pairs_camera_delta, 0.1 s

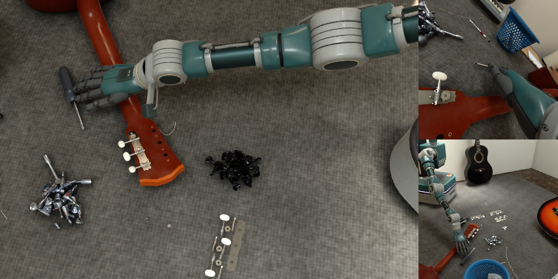R -203 -75 1152, -11 43 90, -98 -20 -2, 28, tips 55 104 74, 27 141 101, 4 152 102, -17 145 97, -40 123 85. Camera 1004, 8 -46 -88

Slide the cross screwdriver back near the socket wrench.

position x=+0 y=+0 z=+2 rotation rx=+0.1 ry=-0.2 rz=+0.3 grip=-2 thumb thumb_x=+1 thumb_y=+1 thumb_z=+0 index index_x=+0 index_y=+3 index_z=-4 middle middle_x=+0 middle_y=-3 middle_z=+2 ring ring_x=+0 ring_y=+0 ring_z=+0 little little_x=+0 little_y=+0 little_z=+0
